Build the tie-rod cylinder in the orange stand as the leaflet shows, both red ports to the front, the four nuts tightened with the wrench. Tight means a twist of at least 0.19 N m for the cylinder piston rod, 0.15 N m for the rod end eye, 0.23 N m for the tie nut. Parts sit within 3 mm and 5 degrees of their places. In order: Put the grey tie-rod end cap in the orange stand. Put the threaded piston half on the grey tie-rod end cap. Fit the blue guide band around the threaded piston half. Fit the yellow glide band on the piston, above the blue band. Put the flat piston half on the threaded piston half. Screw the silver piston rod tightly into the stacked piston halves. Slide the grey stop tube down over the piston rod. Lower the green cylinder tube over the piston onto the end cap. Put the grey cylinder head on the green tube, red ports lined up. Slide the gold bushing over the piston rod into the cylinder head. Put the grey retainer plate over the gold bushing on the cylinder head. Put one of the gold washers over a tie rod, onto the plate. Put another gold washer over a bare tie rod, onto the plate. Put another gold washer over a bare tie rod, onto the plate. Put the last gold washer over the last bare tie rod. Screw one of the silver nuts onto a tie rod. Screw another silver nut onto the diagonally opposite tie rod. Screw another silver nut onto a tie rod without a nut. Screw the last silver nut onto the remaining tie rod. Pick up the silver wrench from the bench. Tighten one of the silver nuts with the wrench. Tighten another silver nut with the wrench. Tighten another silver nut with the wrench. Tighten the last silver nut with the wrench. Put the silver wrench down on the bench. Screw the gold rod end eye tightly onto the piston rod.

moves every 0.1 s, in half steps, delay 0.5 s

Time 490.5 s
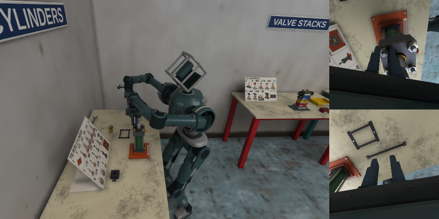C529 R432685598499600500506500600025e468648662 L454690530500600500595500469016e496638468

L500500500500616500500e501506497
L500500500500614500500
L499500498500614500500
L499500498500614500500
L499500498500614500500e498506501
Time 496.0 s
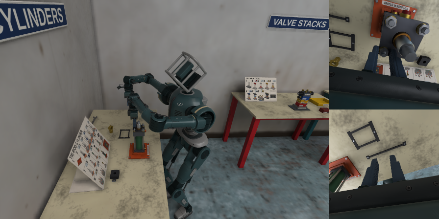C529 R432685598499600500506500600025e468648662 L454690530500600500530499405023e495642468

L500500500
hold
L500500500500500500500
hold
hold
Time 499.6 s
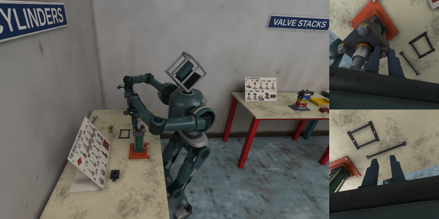C529 R432685598499600500506500600025e468649662 L454691529499600500438500579017e495647467

hold
hold
L500500500502500499510
L500500500502500499506
hold
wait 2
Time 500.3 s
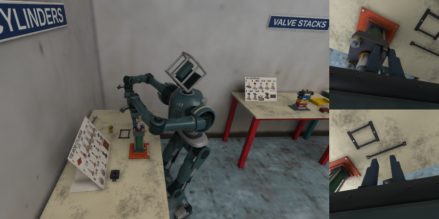C529 R432685598499600500506500600025e468648662 L454691529499600500472500596018e495647467

hold
L500476500
L500458500
L500468500
hold
hold
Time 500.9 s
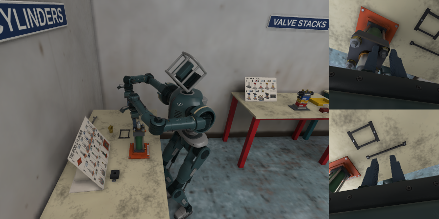C529 R432685598499600500506500600025e468649662 L454691529499600501472499596024e495647467

hold
R500502500
R500510500e501508502 L500498500e500500504
R500522500e501518502 Le500506504
R500528500e500528500 Le500512506
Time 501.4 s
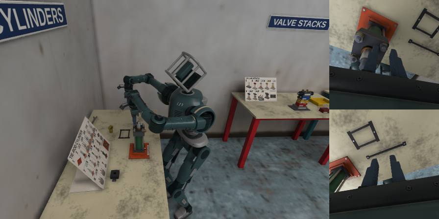C529 R432685598499600500506500600025e468649662 L453685529499600501472499596024e495644467

R500528500e500530500 L500500500e500514506
R500524500e500528500 Le500514506
R500520500e497520499 L500500500
hold
R500504500
hold
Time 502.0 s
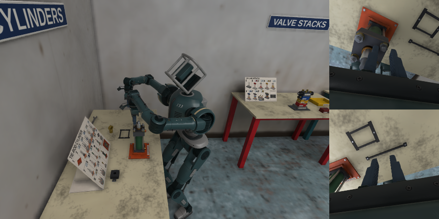C529 R432690598499600500506500600025e468654662 L454685529499600501472499596024e495647468

hold
L500468500499500498513e507464506
L500432500e514428513
L500406500e522416517
L500402500e525416524
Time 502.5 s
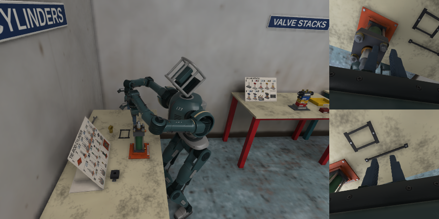C529 R432693598499600500506500600025e468656662 L454685529499600501472499596024e495648469

L500412500e523434523
L500432500e517454521
L500464500e510474513
hold
L500500500
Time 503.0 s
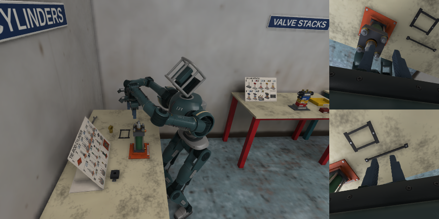C529 R432693598499600500506500600025e468657662 L454666529500600501472499596037e500631473

hold
hold
B500499496
B500498490
L498500501 B500497482
B500496475
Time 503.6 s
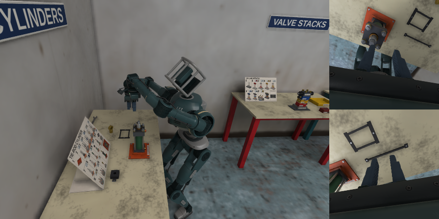C529 R432693598499600500506500600025e468657662 L454657530500600501472499596037e502624476

B500494468
B499493461
B499492454
B500491449
B500490443
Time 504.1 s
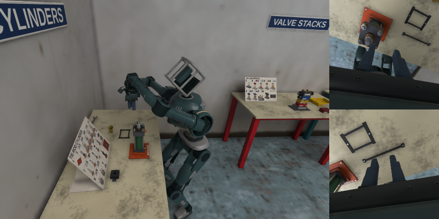C529 R434693605499600500511500599025e473657667 L452657535500600501477499597037e497624479

B499490438
B499489433
L502500499501500502500 B499488430
L500500500 B499487426
B499487423
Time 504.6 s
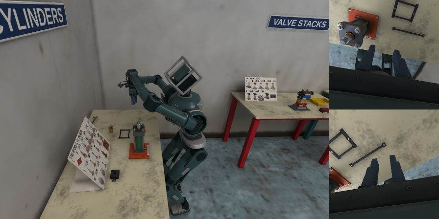C529 R443693630499600500529500596025e493657683 L448657558500600501495499600037e483624495

B499487420
B499486419
B499486418
B499486418
B499486418
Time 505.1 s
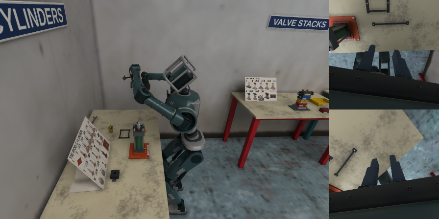C529 R466693662499600501554500584025e529657700 L451657592500600501523499597037e467624521

B499486419
B499486421
B499487424
B499488426
B499488429
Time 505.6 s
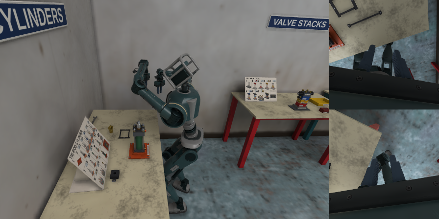C529 R502693690499600501577500563025e573657707 L466657628500600501552499586037e459624556

B499488434
B499489439
B499491444
B500492450
B500493456
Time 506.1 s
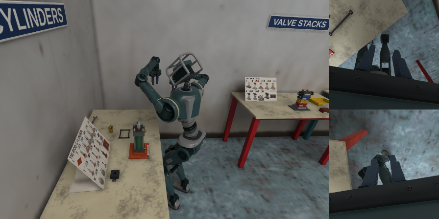C529 R541693705499600501592500538025e614657701 L488657656500600501574499567037e461624589

B500493462
B500494468
B500496476
B500497483
B500498491
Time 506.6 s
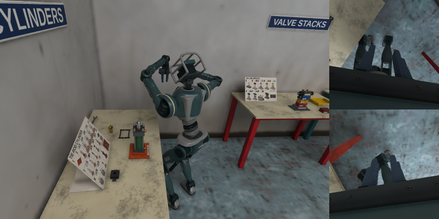C529 R571693709500600501598500519025e641657689 L509657671500600501586499550037e469624611

B501500494
B508501487
B518500471
B528500455
B535499443
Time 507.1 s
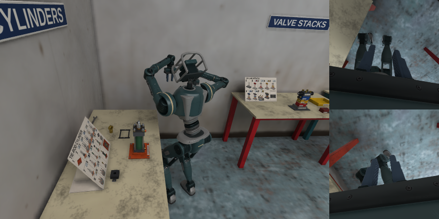C529 R583693708500600501599500510025e651657683 L518657676500600501590499543037e473624620

B539499436
B540499434
B538499438
B532499447
B524500460
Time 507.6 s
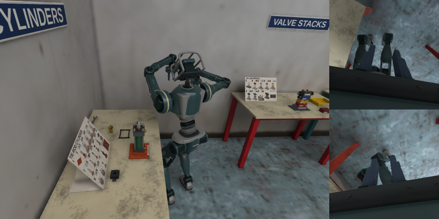C529 R592693713500600501600500497025e657657679 L524657690501600501595499531037e471624640

B514500475
hold
hold
hold
hold
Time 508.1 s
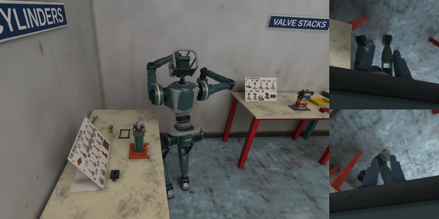C529 R607693719500600501597500477025e663657673 L536657710501600501599499511037e474624669

hold
hold
L470510486500474500500
L441522473500446500500
L421528466500432500500e410498477
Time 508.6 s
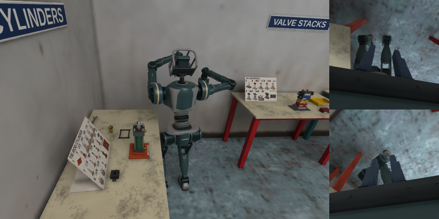C529 R610693719500600501597500475025e665657671 L538657711501600501600499508037e476624675

L416528461498426501500e407494465
L416528459498422501500e411496459
L415530462498422501500e414502456
L413530463498422501500e418502450
L412530461498422501500e422504444
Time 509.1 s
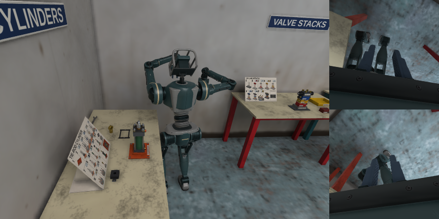C529 R610693719500600501597500475025e665657671 L530660708501600501594499534037e468625674

L414530460498422501500e427506440
L414530460498422501500e432510435
L414530460499422503500e435514432
L414530460498422501500e439518428
L415530462498422501500e443522426
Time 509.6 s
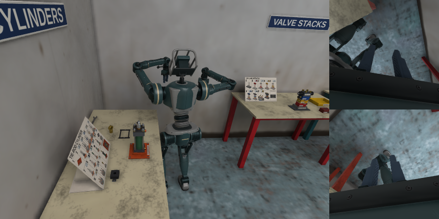C529 R610693719500600501597500475025e665657671 L504669696500600501540499592037e439625658

L415530462498422501500e449528424
L415530462499422503500e451532421
L414530460499422503500e458538420
L415530462500422500500e463544418
L415530462500422500500
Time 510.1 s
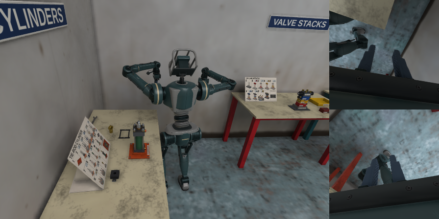C529 R610693719500600501597500475025e665657671 L480678685500600500467500594037e421629638

L414530460498424501500
L416530461498424501500
L416530461499422503500
L415532462499422503500
L413530463498424501500
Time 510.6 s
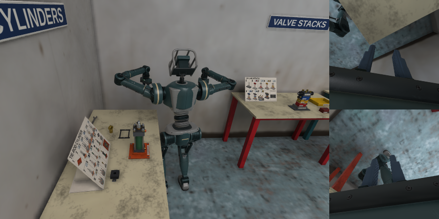C529 R610693719500600501597500475025e665656671 L456687674500600500411500546037e410641615

L413530463498422501500
L415530462501422502500
L415530462501424502500e517550447
L415530462499424503500
L415530462499422503500
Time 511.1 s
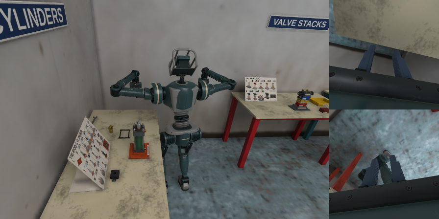C529 R610693719500600501597500475025e665656671 L435694664500600500402500481037e407654598

L415530462500422500500
L413530463500424500500e514526472
L413530463499424503500e512518478
L415530462499422503500e509504481
L415530462499422503500
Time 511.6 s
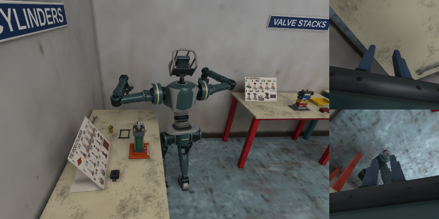C529 R610693719500600501597500475025e665657671 L411703653500600500441500419037e411668582

L413530463501422502500
L413530463501424502500
L413530463501424502500
L414530465499424503500e493496514
L414530465499422503500e490496522
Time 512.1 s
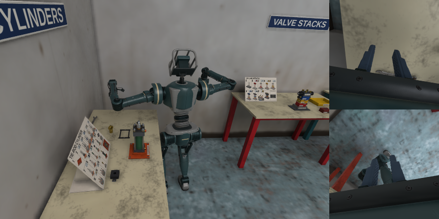C529 R610693719500600501597500475025e665657671 L385712641501600500520500402037e415673574

L414530465501422502500
L414532465501424502500
L416540466499424503500
L425544471499428503500
L448546480499448503500
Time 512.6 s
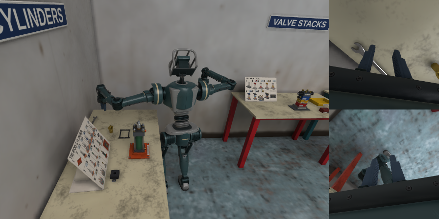C529 R610693719500600501597500475025e665657671 L362721630500600500581500441037e414672576

L474544494501472502500
L489528500501488502500
hold
L499500503
hold
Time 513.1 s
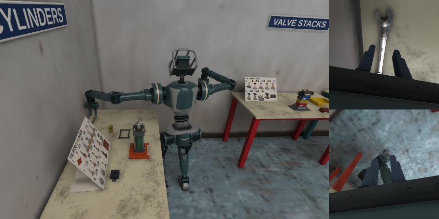C529 R610693719500600501597500475025e665657671 L342732620501600499600499504037e409664589

L500502504501504502500
L500508511501516502500
L500518520500528500500
L497526525500534500500
L498530520500530500500
L500528511500518500500e498510520
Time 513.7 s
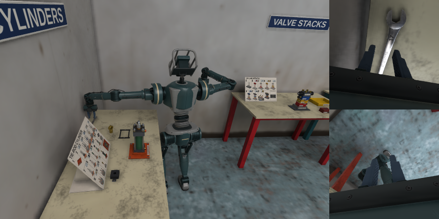C529 R610693719500600501597500475025e665657671 L341736620500600500600500509037e408663591

Re499506503 L501522502e499512509
L500516500
hold
hold
hold
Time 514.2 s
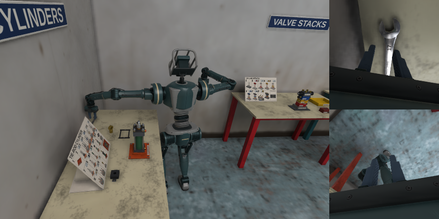C529 R610693719500600501597500475025e665657671 L341742625499600500599501484037e407663599

L500500500
L500484500
L498470501
L500468500
L500482500
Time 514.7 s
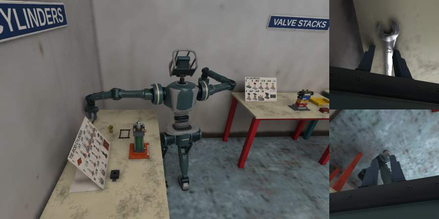C529 R610693719500600501597500475025e665657671 L341743625500600500599500483037e407664600

hold
hold
hold
L506506500500484500500
L513516499500470500500
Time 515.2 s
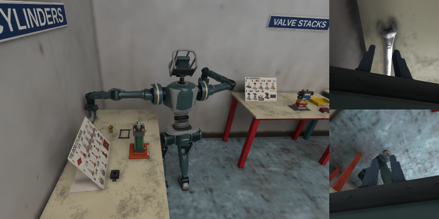C529 R610693719500600501597500474025e665657671 L341737625499600500599501483037e407663596

L513522499500466500500
L511526500499470498500
L506526500500482500500
L502522499
L501512497
L500504500
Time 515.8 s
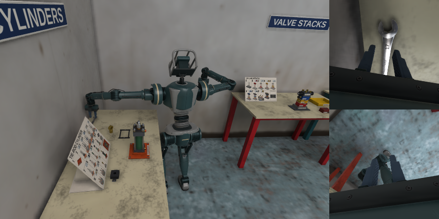C529 R610693719500600501597500475025e665657671 L342739625499600500600501498037e408664594

hold
hold
L500504500500500500462
hold
hold
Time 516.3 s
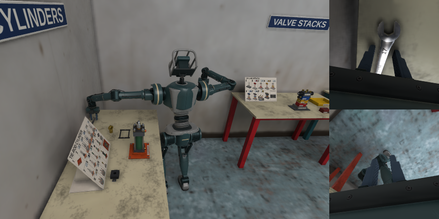C529 R610693719500600501597500475025e665657671 L343744625499600500600501509037e408664594

hold
hold
hold
hold
hold
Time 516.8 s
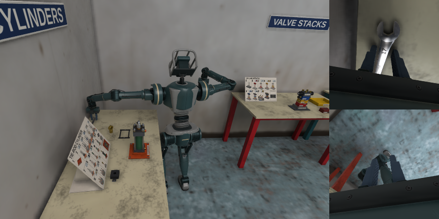C529 R610693719500600501597500475025e665657671 L343744625500600500600500509022e408664594

L502478504500504500500
L507452512500510500500
L521430528499518498500
L533420543499524498500
L537418552500528500500
L540422555500528500500
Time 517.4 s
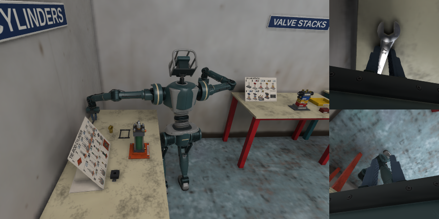C529 R610693719500600501597500475025e665657671 L343743625500600500600500508019e408664593

L544424558499528498500
L544424558499530498500
L542424558500530500500
L542426558500528500500
L542426558500528500500
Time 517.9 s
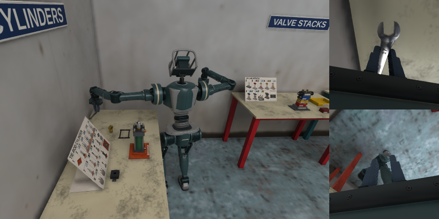C529 R610693719500600501597500475025e665657671 L352722637499600500599501486019e409665588

L544426558499528498500
L544426558499528498500
L542424558502528499500
L541424556502528499500
L541424556500528500500
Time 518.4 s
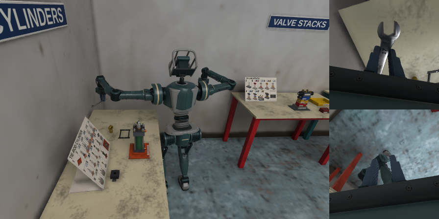C529 R610693719500600501597500475025e665657671 L363701653499600500591501459019e408660593

L542426558500528500500
L542426558500528500500
L542424558500528500500
L540426555500528500500e520448559
L535438546500524500500e524448546
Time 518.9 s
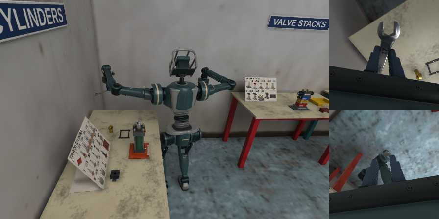C529 R610693719501600501597500475025e665657671 L375680669500600501577500436019e407651606

L526452537500518500500e524456536
L515474520500510500500e513476521
Le504492505
hold
hold
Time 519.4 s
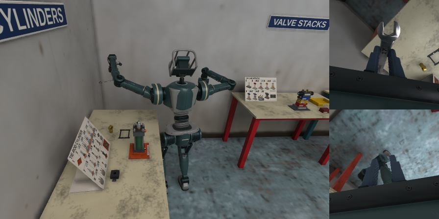C529 R610693719500600501597500475025e665657671 L386660684501600501558500418019e412638621

hold
B500499504
B500498511
B500497518
B500495525
B501494532
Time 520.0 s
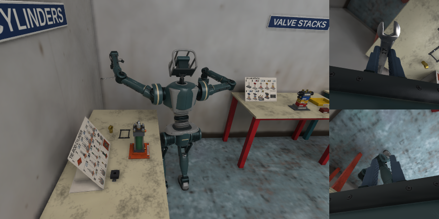C529 R610693719500600501597500475025e665657671 L388657686501600501554500416019e413635624

B501492538
B501491545
B501490551
B502489556
B502488561
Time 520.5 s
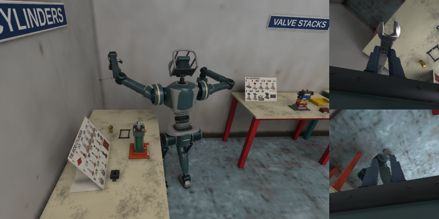C529 R605693722500600501598500480025e663657678 L385657679501600501558500419019e414635618

B502487567
B503487571
B503486574
B503485577
B502485579
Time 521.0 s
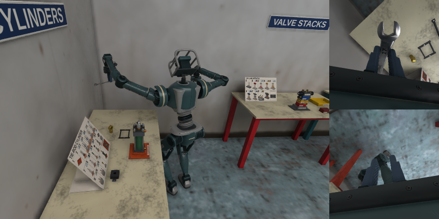C529 R587693736500600501600500500025e651657706 L380657648501600501574500432019e422635591

B502485581
B503484582
L500500500498500501500 B503484582
B503484582
L500498500 B503485581
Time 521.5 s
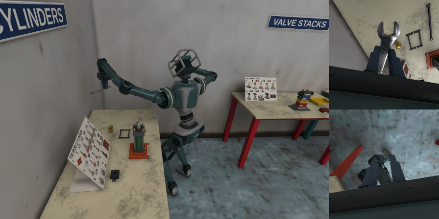C529 R557693747500600501596500528025e626657738 L383657605500600501590500456019e440635562

B503485580
B502485577
B502485574
B502486571
B503487567
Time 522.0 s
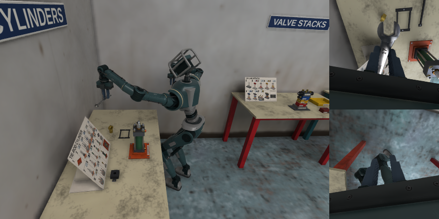C529 R522693750500600501583500556025e590657762 L401657561500600501599500486019e468635537

B502488562
B502489557
B502490552
B501492546
B501493540
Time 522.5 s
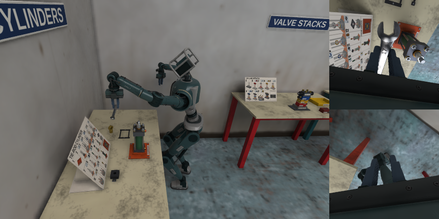C529 R493693743499600501565500576025e560657772 L425657529500600501599500512019e493635525

B501494533
B501495526
B500496519
B500497512
hold
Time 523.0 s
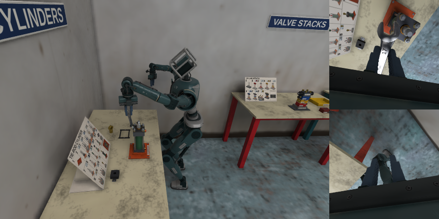C529 R470693732499600501546500589025e527657775 L452657508500600500594500534019e521635519

hold
hold
hold
L497524508
L491552515500502500500
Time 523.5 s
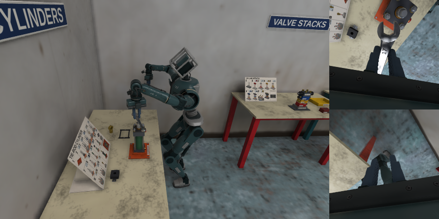C529 R463693727499600501539500592025e518657774 L463657502500600500591500541019e529635519

L488570518500504500500
L484578520500504500500
L488576518
L491568515500502500500
L495554509
